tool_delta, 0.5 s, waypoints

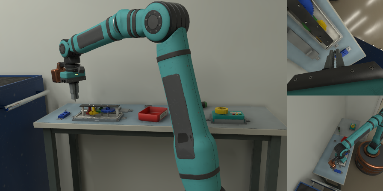R -329 274 1232, 0 100 0, -59 0 -81, 7. Camera 379, -1 22 98, 100 2 0

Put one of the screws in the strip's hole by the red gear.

R523485504500500462493
